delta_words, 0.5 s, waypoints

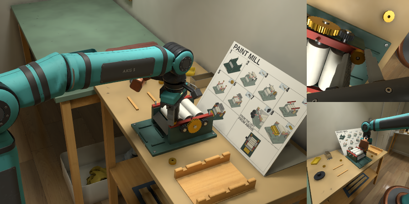R 70 733 1017, 0 100 0, -45 0 -89, 25. Camera 844, 0 55 84, 100 -1 0

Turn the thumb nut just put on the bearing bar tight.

R down 1 cw 74 close 10
